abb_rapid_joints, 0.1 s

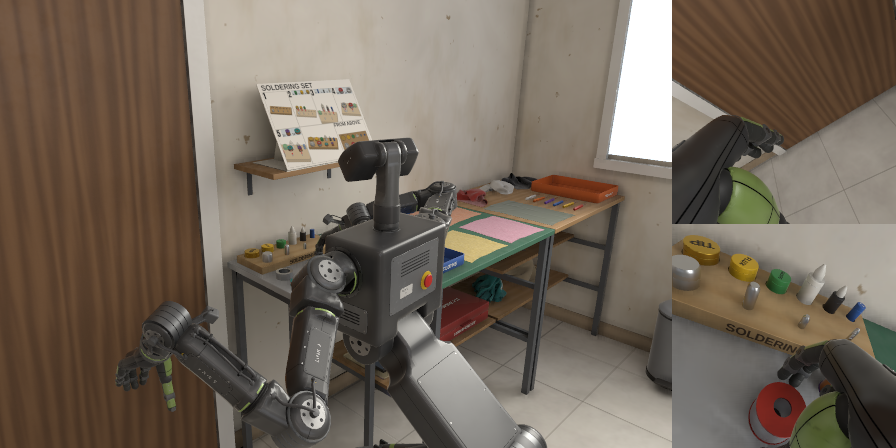R joints 104 70 -109 130 -129 65 -88, 451 -245 23, 10 20 -97, 96 -28 4, 68, tips 15 5 125, 24 88 126, 7 89 125, -10 40 66, -22 39 59. L joints -48 42 94 114 90 -98 -24, 156 569 65, 0 0 -100, -100 0 0, 96, tips 15 12 123, 21 -106 124, 4 -106 125, -13 -107 122, -28 -104 102. Torso joints 262. Base. Camera -716 1004 711, 63 -71 -31, -75 -67 0
T_ROB_R: MoveAbsJ [104.0,69.7,-109.2,130.4,-129.2,65.2,-88.0], vmax, fine, tool0;
T_ROB_R: g_MoveTo 68.5;
T_ROB_R: Set_thumb [15.0,5.0,124.6];
T_ROB_R: Set_index [23.7,88.3,125.5];
T_ROB_R: Set_middle [6.8,88.6,125.1];
T_ROB_R: Set_ring [-9.9,40.0,65.8];
T_ROB_R: Set_little [-21.7,39.1,59.1];
T_ROB_L: MoveAbsJ [-48.2,41.9,94.2,113.8,89.7,-98.2,-24.4], vmax, fine, tool0;
T_ROB_L: g_MoveTo 96.0;
T_ROB_L: Set_thumb [15.0,12.0,123.1];
T_ROB_L: Set_index [21.1,-105.6,124.2];
T_ROB_L: Set_middle [4.0,-106.2,125.3];
T_ROB_L: Set_ring [-12.6,-106.9,121.5];
T_ROB_L: Set_little [-28.1,-104.4,102.2];
Set_torso [262.4];
Set_base [0.0,0.0,0.0];

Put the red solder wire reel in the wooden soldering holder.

T_ROB_R: MoveAbsJ [103.7,69.7,-109.3,130.4,-129.7,65.1,-87.8], vmax, fine, tool0;
T_ROB_R: g_MoveTo 67.9;
T_ROB_R: Set_thumb [15.0,5.1,124.6];
T_ROB_R: Set_index [23.6,87.6,125.1];
T_ROB_R: Set_middle [6.8,88.6,125.0];
T_ROB_R: Set_ring [-10.0,39.9,65.9];
T_ROB_R: Set_little [-21.5,39.0,59.0];
